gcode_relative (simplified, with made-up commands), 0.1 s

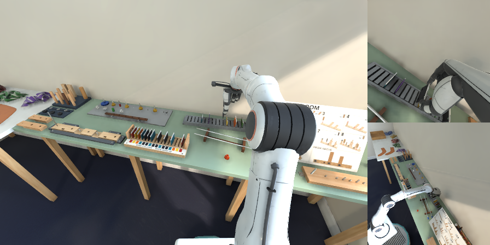R 791 -109 149, 2 0 -100, 98 -21 2, 35, tips 21 27 177, 21 103 178, 9 62 99, -14 57 89, -30 56 80. Camera 28 155 643, 78 -1 -62, -1 -100 0

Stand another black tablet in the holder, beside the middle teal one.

G91 G1 X-6.7 Y19.7 Z1.2 A0.0 B0.0 C0.0 S20.0
M100 (thumb) 0.9 -1.2 -0.3
M100 (middle) 0.0 0.0 -1.3
M100 (ring) 0.1 0.9 -2.0
